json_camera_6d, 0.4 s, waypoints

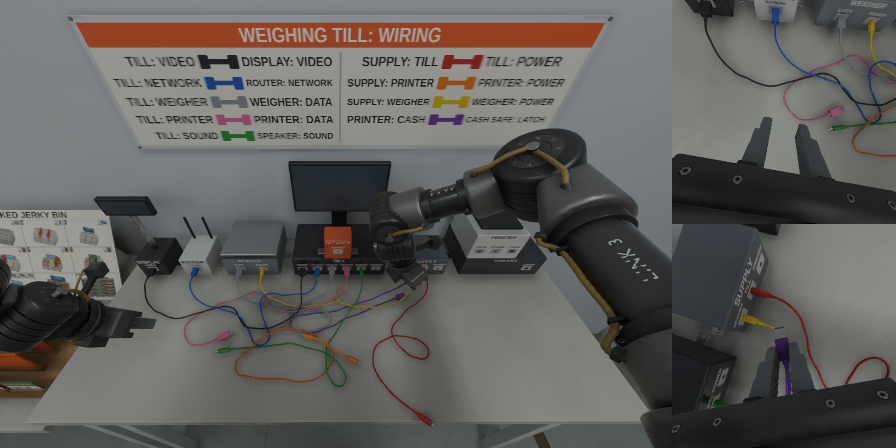R 200 152 710, 35 53 77, 51 58 -63, 14. L -424 213 565, 7 39 92, 99 12 -12, 30. Base. Head 0 42. Camera 688, 0 -74 -67
{"right": {"position": [0.200, 0.152, 0.710], "rotation": [0.787, -0.614, 0.066, 0.509, 0.584, -0.632], "gripper": 0.014}, "left": {"position": [-0.424, 0.213, 0.565], "rotation": [0.156, -0.912, 0.380, 0.985, 0.116, -0.125], "gripper": 0.030}, "base": [0.000, 0.000, 0.000], "head": [0.000, 0.737]}

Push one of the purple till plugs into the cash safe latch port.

{"right": {"position": [0.308, 0.160, 0.657], "rotation": [0.648, -0.734, 0.203, 0.706, 0.479, -0.522], "gripper": 0.000}, "left": {"position": [-0.424, 0.213, 0.564], "rotation": [0.156, -0.912, 0.381, 0.985, 0.117, -0.124], "gripper": 0.030}, "base": [0.000, 0.000, 0.000], "head": [-0.001, 0.737]}
